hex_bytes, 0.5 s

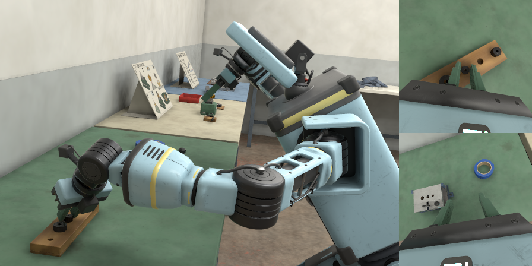R 45 230 1581, -64 77 8, 13 1 99, 60. L -260 432 973, -43 77 48, 74 -1 67, 22. Base. Camera 473, 2 22 97, 100 -9 0

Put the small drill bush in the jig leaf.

8008008008008008007488B1813729800800800FFA800800800
